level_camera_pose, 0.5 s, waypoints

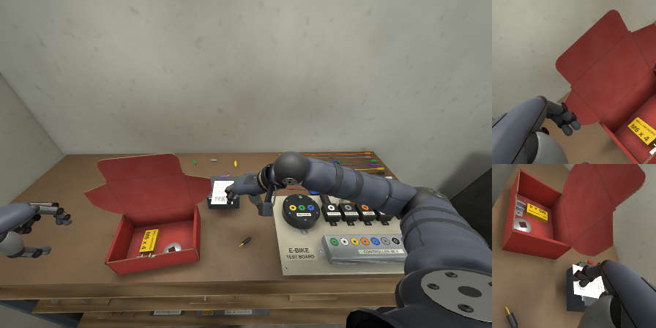R 0 461 351, 3 100 9, -91 -1 41, 93, tips 14 -8 124, 24 101 126, 7 101 125, -10 40 66, -21 39 60. L -415 376 211, 1 97 26, -5 26 -96, 44, tips 15 -17 124, 23 -76 125, 6 -77 126, -10 -40 67, -22 -39 59. Base. Head -22 40. Camera 1428, 0 64 77, 100 0 0
R500615338503600509409499541093t500500500i500500500m500500500r500500500l500500500 L396594303501597526495526404044t500500500i500500500m500500500r500500500l500500500 B500500500 E500500

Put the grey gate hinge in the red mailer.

R542613367511599512432499574093 Lr500500499
